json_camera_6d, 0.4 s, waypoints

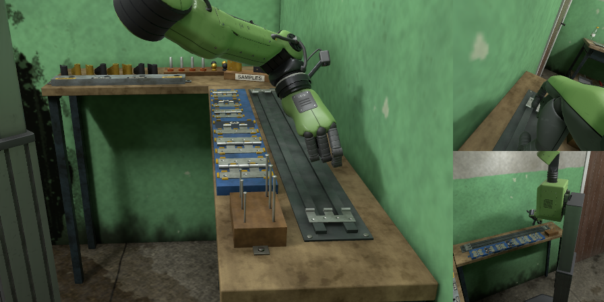R 187 21 853, 31 88 36, 14 33 -93, 30, tips 16 16 107, 16 78 108, 6 44 74, -10 41 66. Base. Camera 406, 0 -93 -37
{"arm": {"position": [0.187, 0.021, 0.853], "rotation": [0.941, -0.338, 0.020, 0.139, 0.333, -0.933], "gripper": 0.030, "thumb": [0.016, 0.016, 0.107], "index": [0.016, 0.078, 0.108], "middle": [0.006, 0.044, 0.074], "ring": [-0.010, 0.041, 0.066]}, "base": [0.000, 0.000, 0.000]}

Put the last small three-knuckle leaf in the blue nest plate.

{"arm": {"position": [0.187, 0.020, 0.853], "rotation": [0.941, -0.338, 0.019, 0.139, 0.334, -0.932], "gripper": 0.030, "thumb": [0.016, 0.016, 0.107], "index": [0.016, 0.078, 0.107], "middle": [0.007, 0.044, 0.073], "ring": [-0.010, 0.040, 0.065]}, "base": [-0.005, 0.000, -0.122]}
